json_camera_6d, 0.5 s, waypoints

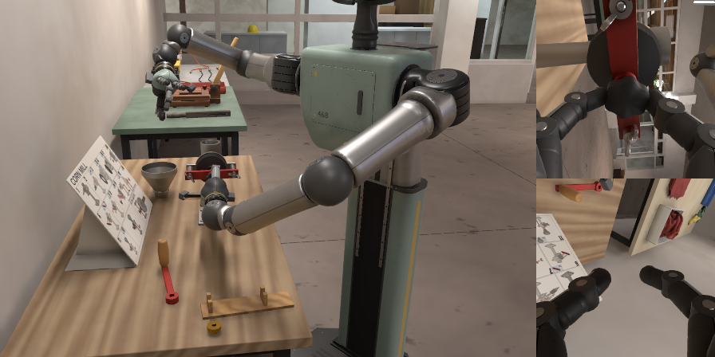R -300 -196 1355, 12 82 -56, 46 -55 -70, 24, tips 0 -22 145, 23 100 131, 0 20 146, -23 101 131. L -162 3 1383, -15 -38 91, 16 -92 -36, 28, tips 0 24 145, 23 -78 145, 0 -21 146, -23 -84 143. Base. Camera 696, 1 -93 -36
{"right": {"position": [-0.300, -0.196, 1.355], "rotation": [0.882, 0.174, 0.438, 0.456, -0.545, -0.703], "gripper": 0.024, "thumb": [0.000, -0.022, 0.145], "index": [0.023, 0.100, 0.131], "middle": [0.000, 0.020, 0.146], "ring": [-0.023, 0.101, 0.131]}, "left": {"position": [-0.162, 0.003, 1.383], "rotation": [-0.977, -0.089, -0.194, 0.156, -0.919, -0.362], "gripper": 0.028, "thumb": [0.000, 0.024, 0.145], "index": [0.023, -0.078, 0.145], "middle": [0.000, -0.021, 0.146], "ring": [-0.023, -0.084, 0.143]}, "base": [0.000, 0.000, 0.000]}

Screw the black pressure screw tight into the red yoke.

{"right": {"position": [-0.300, -0.196, 1.355], "rotation": [0.882, 0.174, 0.438, 0.456, -0.546, -0.703], "gripper": 0.024, "thumb": [0.000, -0.022, 0.144], "index": [0.023, 0.104, 0.128], "middle": [0.000, 0.021, 0.146], "ring": [-0.023, 0.103, 0.129]}, "left": {"position": [-0.163, 0.004, 1.383], "rotation": [-0.765, -0.548, -0.338, 0.631, -0.742, -0.225], "gripper": 0.013, "thumb": [0.000, 0.010, 0.140], "index": [0.023, -0.078, 0.145], "middle": [0.000, -0.001, 0.139], "ring": [-0.023, -0.088, 0.140]}, "base": [0.000, 0.000, 0.000]}
